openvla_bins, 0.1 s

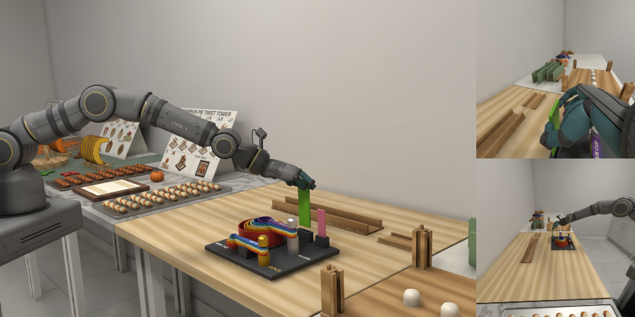R 160 70 1170, 62 55 56, 61 10 -78, 19, tips 14 17 91, 14 61 92, 5 38 53. Base. Camera 444, -6 -98 -19

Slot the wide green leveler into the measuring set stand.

127 128 127 128 128 128 15 128 128 128 128 128 128 128 128 128 128 128 128
